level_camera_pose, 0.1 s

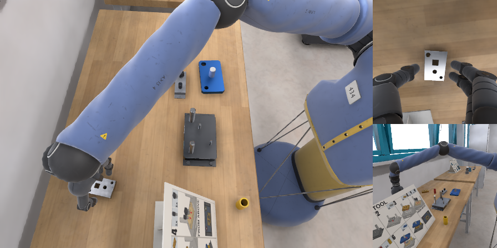R -246 762 168, 0 100 1, 20 -1 98, 72, tips 0 -48 177, 15 46 178, -15 46 178. Base. Camera 801, 4 89 46, 100 -4 0
R438690292500600501520499598072t500500500i500500500m500500500 B500500500

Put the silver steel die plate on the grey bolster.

R439694292500600501520499598050t500512500i500488500m500488500
